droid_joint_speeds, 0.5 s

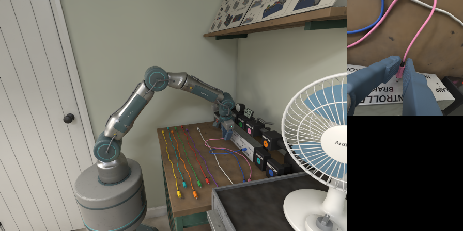R joints -2 36 84 19 53 -11, 678 87 40, 13 26 -96, -6 96 26, 11. Torso joints 59. Base. Camera 268 -860 568, 11 93 -35, 99 -14 -7

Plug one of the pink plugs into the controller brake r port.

[0.00, 0.03, -0.07, -0.01, 0.04, 0.02, 0.91, 0.000, 0.000, 0.000, 0.000]
